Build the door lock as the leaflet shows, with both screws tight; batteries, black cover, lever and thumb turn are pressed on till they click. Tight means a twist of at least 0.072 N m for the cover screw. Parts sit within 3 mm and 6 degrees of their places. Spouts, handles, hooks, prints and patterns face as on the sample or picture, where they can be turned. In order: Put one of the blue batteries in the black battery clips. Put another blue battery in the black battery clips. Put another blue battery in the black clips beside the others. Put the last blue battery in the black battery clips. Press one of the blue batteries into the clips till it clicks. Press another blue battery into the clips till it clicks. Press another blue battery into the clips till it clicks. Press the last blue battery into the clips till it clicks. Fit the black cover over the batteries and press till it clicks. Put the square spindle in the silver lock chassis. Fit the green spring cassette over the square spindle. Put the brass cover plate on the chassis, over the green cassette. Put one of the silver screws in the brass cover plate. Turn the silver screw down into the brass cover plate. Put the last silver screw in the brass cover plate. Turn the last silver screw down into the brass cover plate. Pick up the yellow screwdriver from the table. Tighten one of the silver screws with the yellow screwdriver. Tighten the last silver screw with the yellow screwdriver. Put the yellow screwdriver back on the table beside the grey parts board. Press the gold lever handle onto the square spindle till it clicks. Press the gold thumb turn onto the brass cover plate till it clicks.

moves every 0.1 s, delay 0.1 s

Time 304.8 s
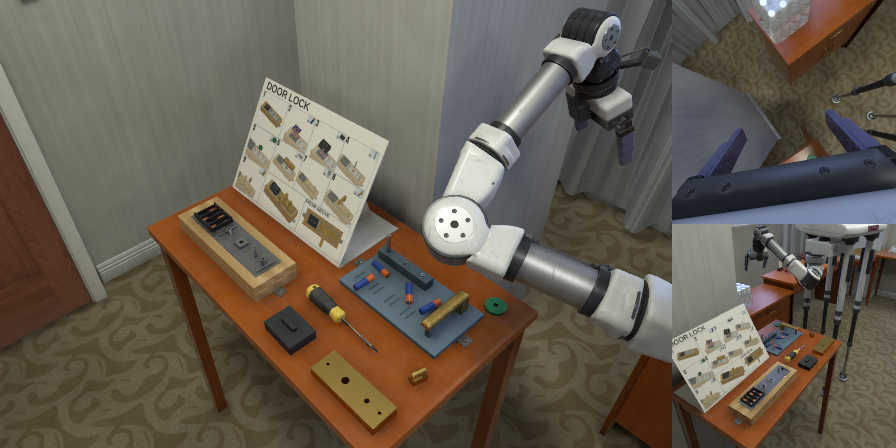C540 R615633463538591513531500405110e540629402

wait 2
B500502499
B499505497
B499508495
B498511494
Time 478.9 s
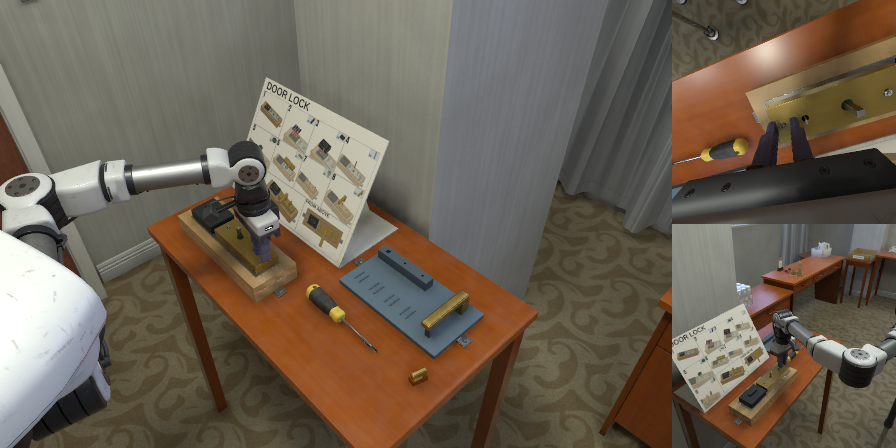C540 R455695459500600500443500582018e370635428

R500483500e500486500
R500477500e500481500
R500479499e500480500
R500481500e500480500
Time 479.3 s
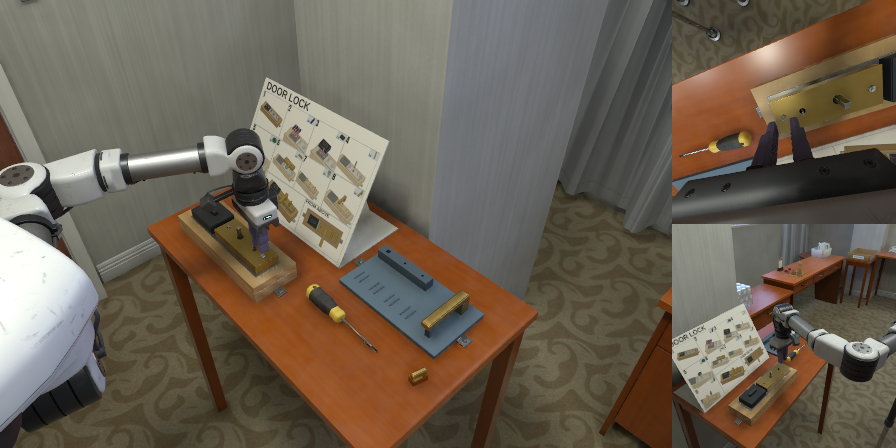C540 R455688459500600500443500582018e370629428

R500486500e500483501
hold
hold
hold
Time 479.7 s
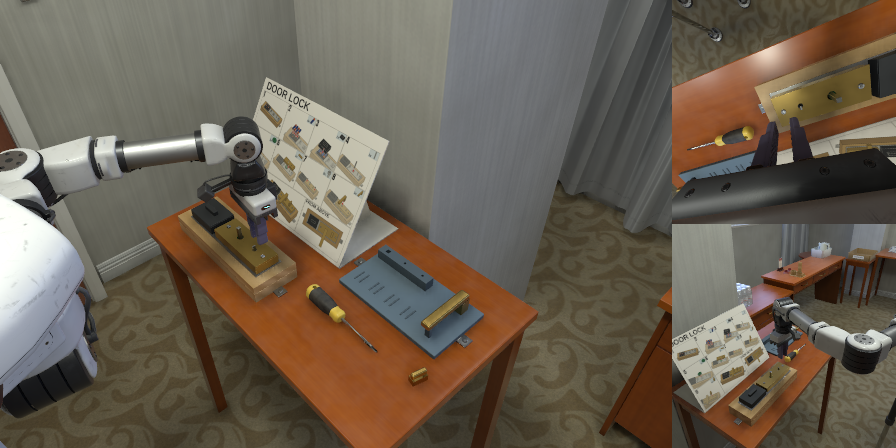C540 R455683459500600500443500582018e370622428

hold
hold
R502495499500496500538
R506493497498491499500
R513498492495480497500
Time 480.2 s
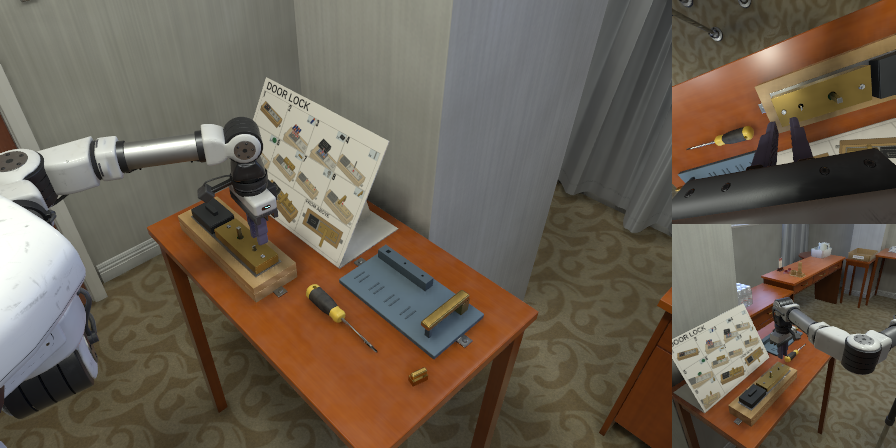C540 R456682459500600500441500580018e370622428

R519506488493469497500
R523511486490463497500
R525512484489460498500
R525513484488459499500
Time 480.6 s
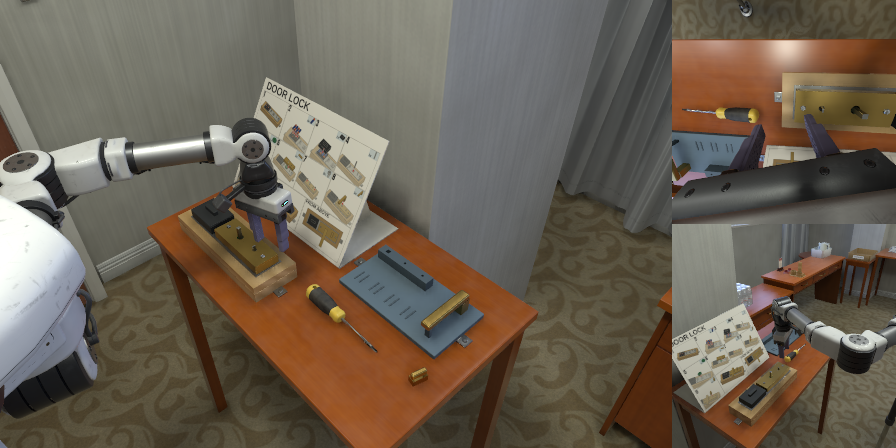C540 R463684455507599491414510550056e374625430

R525514484487459500500
R526515484485459501500
R526516484485460502500
R524515486485462503500
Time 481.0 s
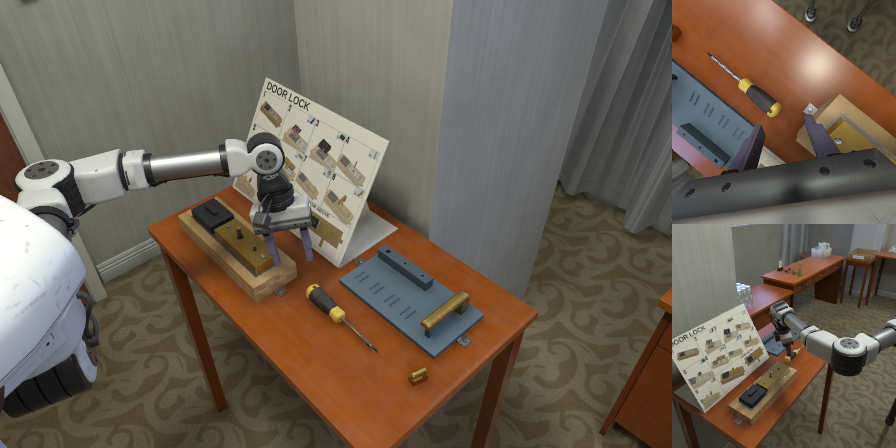C540 R475690448517596479402514488056e379631432

R521515487485466504500
R517512490488474503500
R512508493492482502500
R505504496496491501500
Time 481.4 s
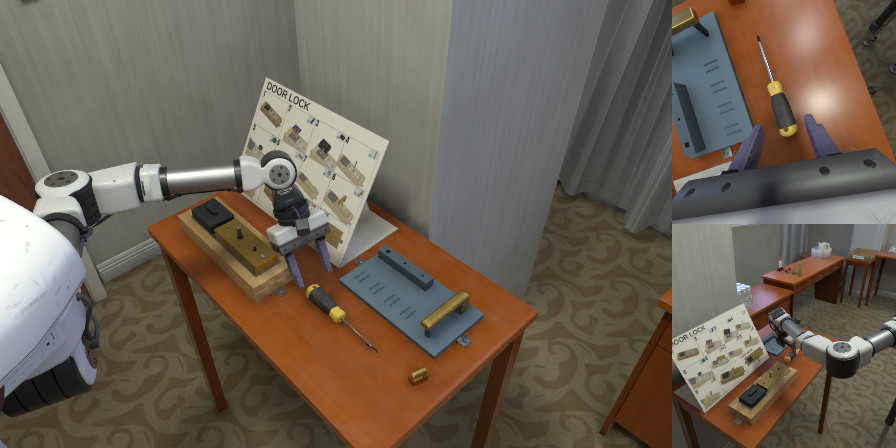C540 R484697443526592469420502441056e383637433

hold
R500500500
hold
R501502499
R503509495
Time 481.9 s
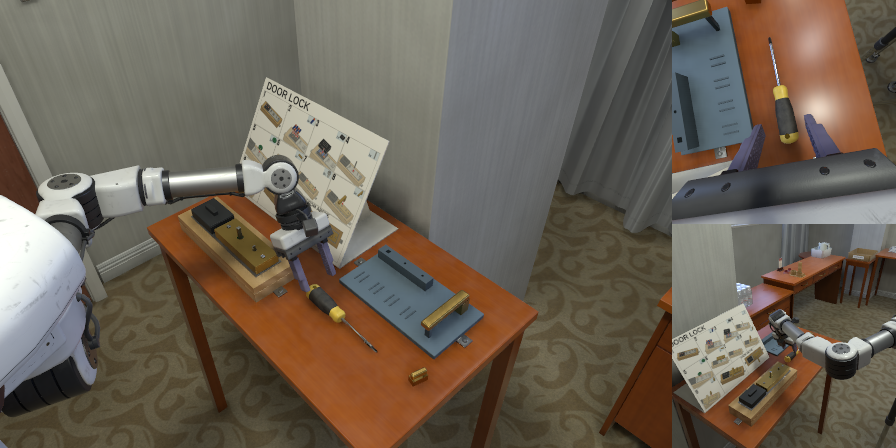C540 R486698442527591468425500434056e383638433

R506518492
R506524493
R504526496
R502522499
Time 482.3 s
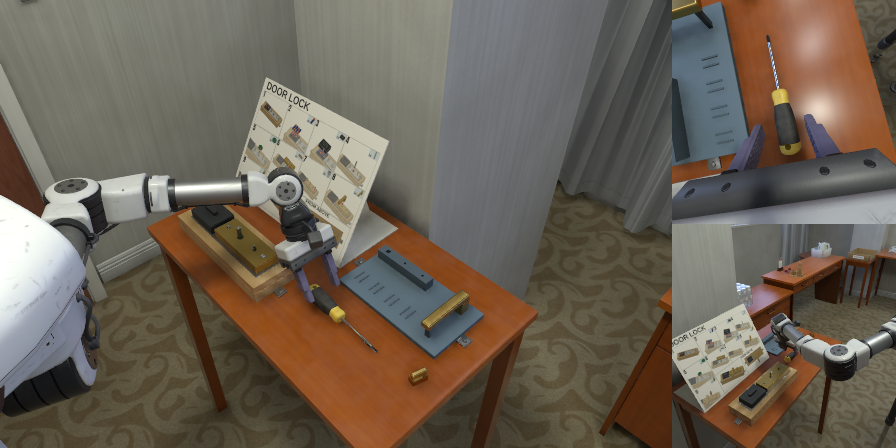C540 R488705439527591468424500435056e385641433

R500516500
R499508500
hold
R500500500
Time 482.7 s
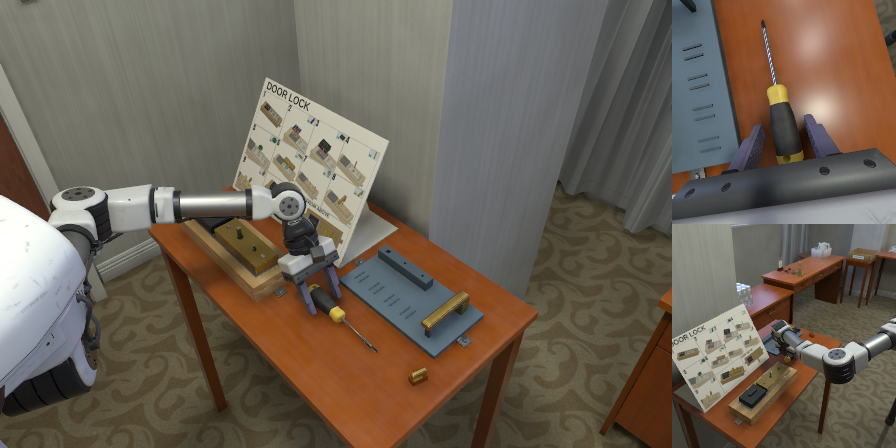C540 R488712439527591468424500435056e386645433

hold
R500500500500500500460
R500500500500500500460
R500500500500500500460
hold
R500500500500500500460
R500500500500500500466
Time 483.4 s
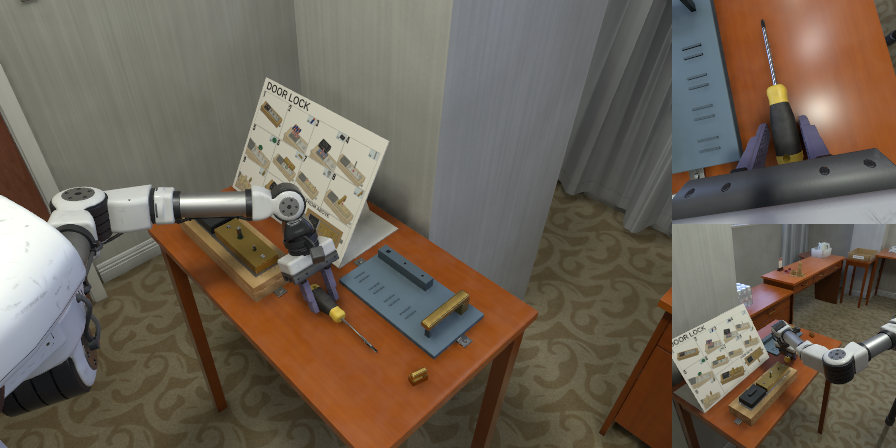C540 R488712439527591468424500435034e386645433

hold
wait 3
R501493496
R503487489
R508486474
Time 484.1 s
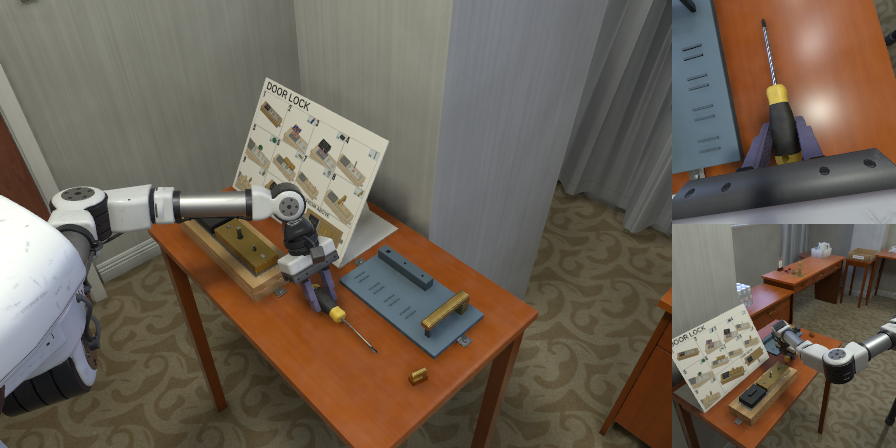C540 R488711438527591468424500435032e386644433

R513488460500499500500
R515491454e508499502
R514494455
R511498463
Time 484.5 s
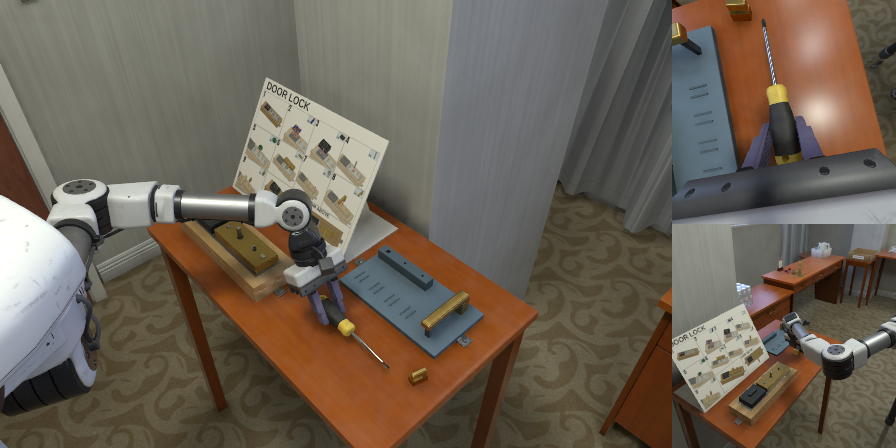C540 R494706423527591469425500434032e388642434

R508500474499499500500
R504500487
hold
hold
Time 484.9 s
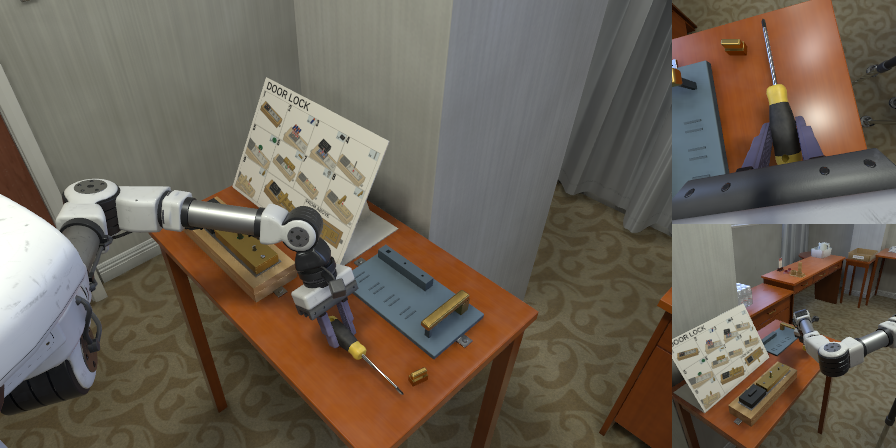C540 R498705412528591469426500433032e391642434

hold
R500508500
R500515500
R500515500
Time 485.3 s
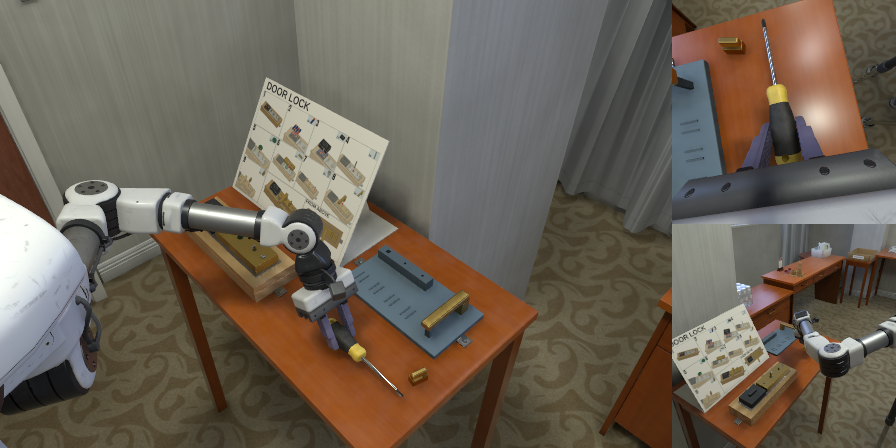C540 R498708412528591469426499433032e391643434

R500510501
R500505500
hold
R500500500
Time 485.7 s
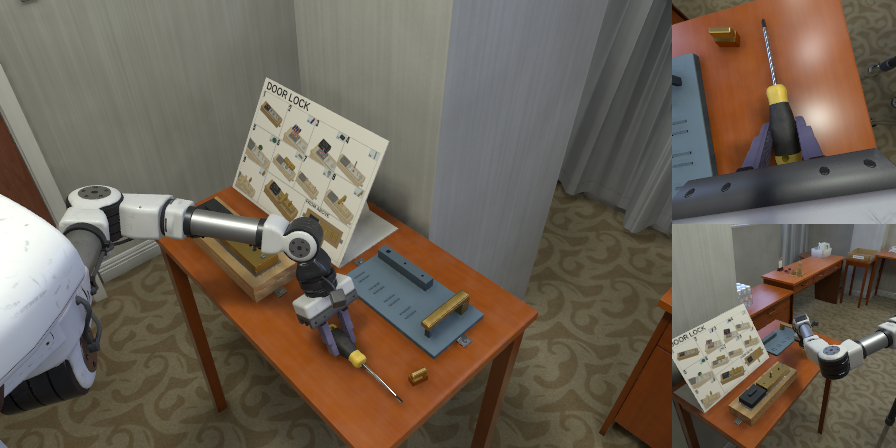C540 R498711412528591469426499433032e391645434

hold
R500500500500500500523
hold
hold
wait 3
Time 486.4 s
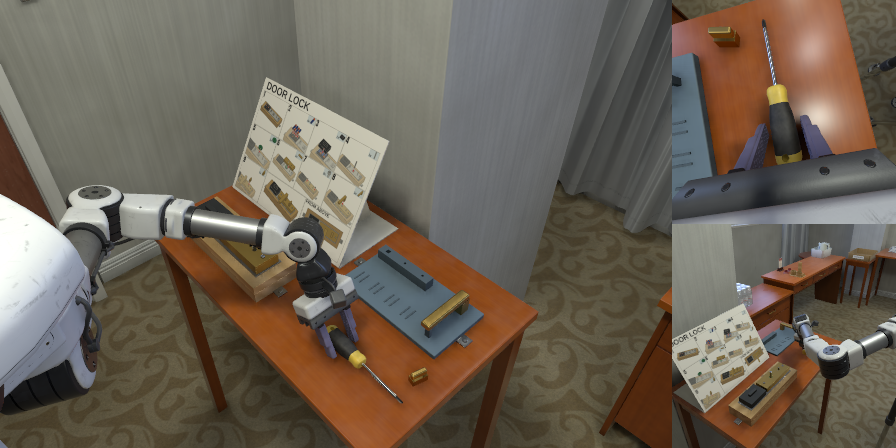C540 R498712412528591469426500433052e392645434

hold
hold
R501498500496500496500
R501497500491500491500
R501497500484500486500
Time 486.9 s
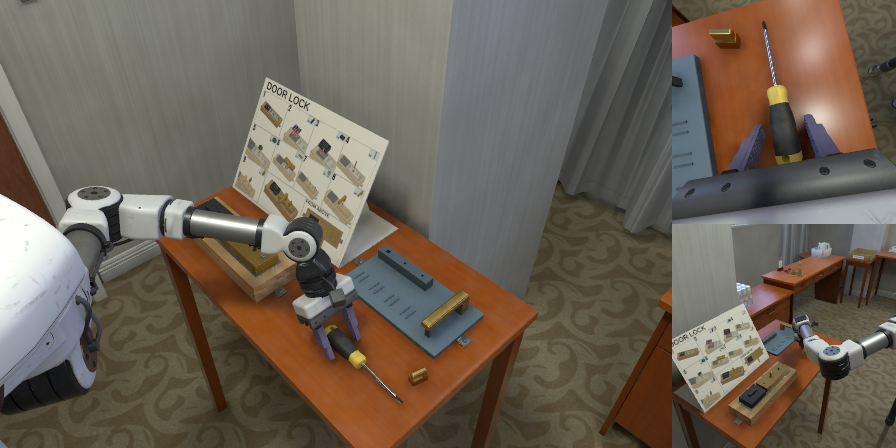C540 R498711412530590467426500433055e390646433

R502497499479500482500
R502497499477500481500
R501498500478500481500
R501501500483500485500
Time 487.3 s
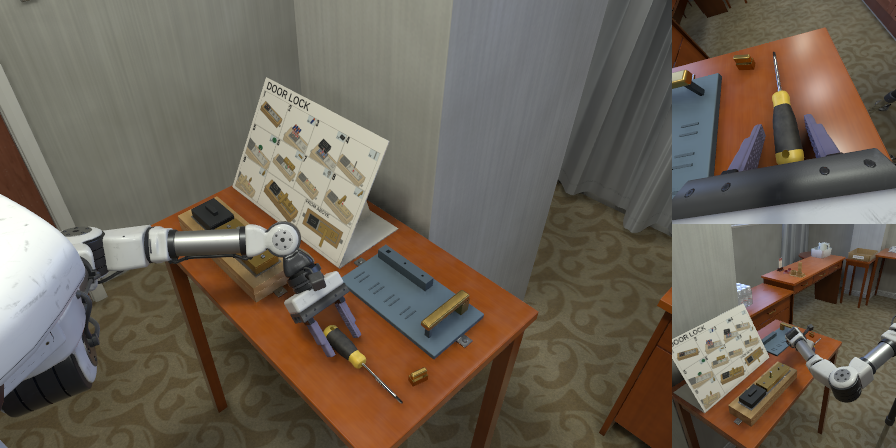C540 R498710411549567445426500433055e381664425

R501502499488500489500
R501501500493500494500
hold
R500500500
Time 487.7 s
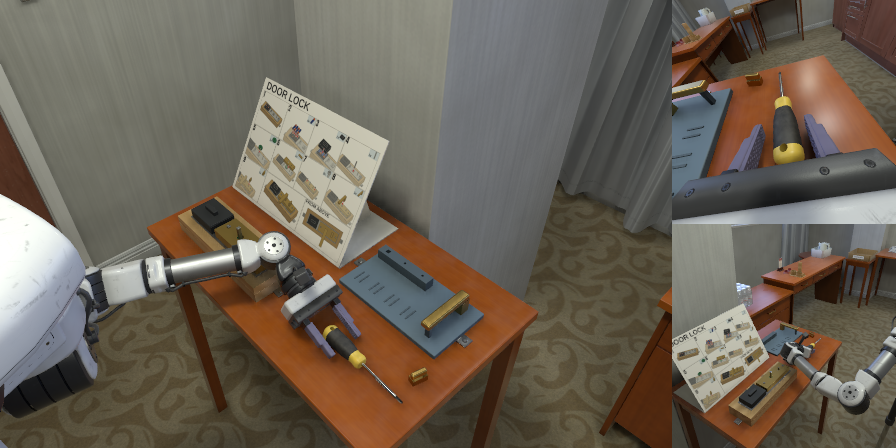C540 R499711411560545434426501433055e379677417

hold
R500500500501500500460
R500500500500500500460
R500500500500500500460
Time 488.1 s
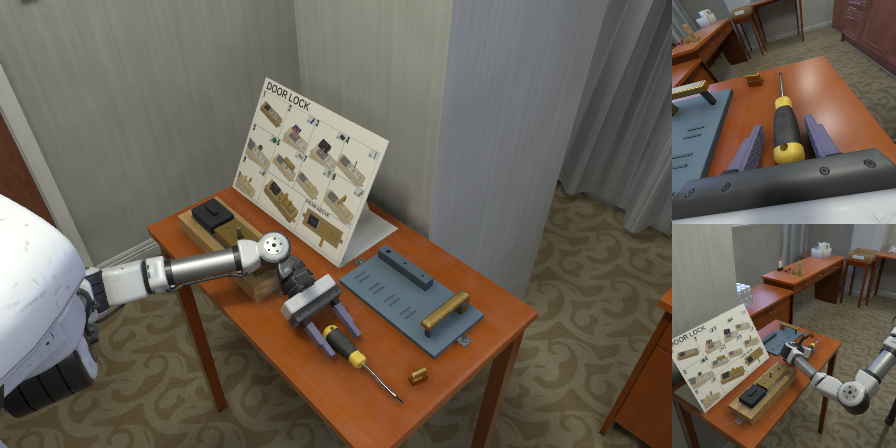C540 R499711411560545434426501433055e379677417

R500500500500500500460
R500500500500500500460
hold
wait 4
R499490500500500501500
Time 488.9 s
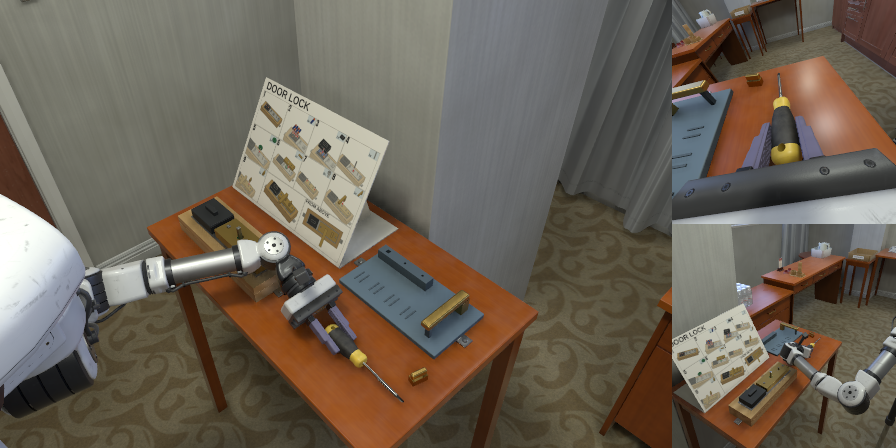C540 R499711411560545434425501433033e379677417

R495481499500499503500
R477477497498497509500
R458476497495494515500
R448475500493491521500
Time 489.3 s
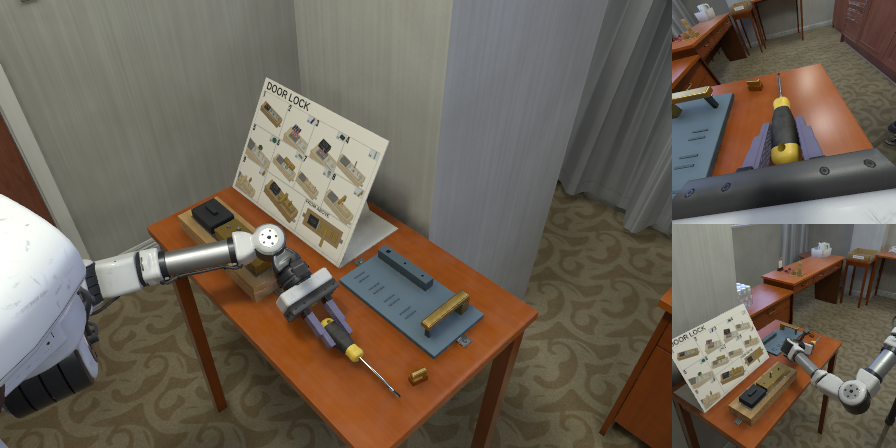C540 R495704410558548435427495432033e375672418

R445473505493489525500
R445471512493486529500
R446469519492484532500
R449468526493482533500
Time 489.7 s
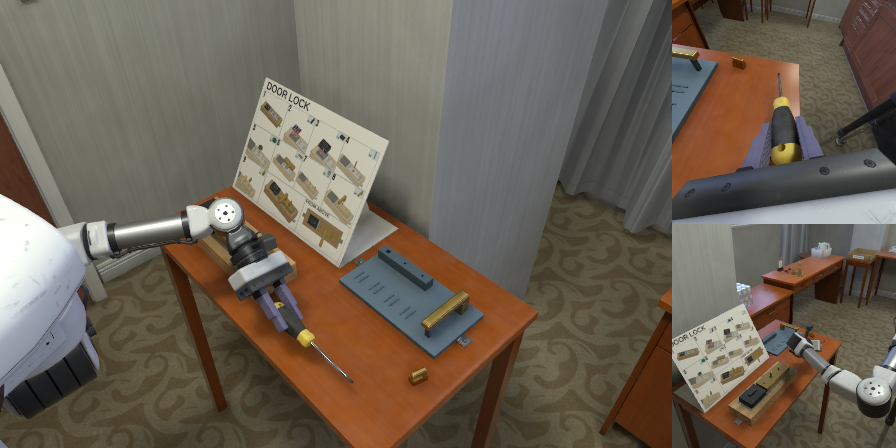C540 R472692412550561438448465422033e357652416

R452468531494480533500
R456468536496478534500
R459468540497477534500
R464468545498476533500
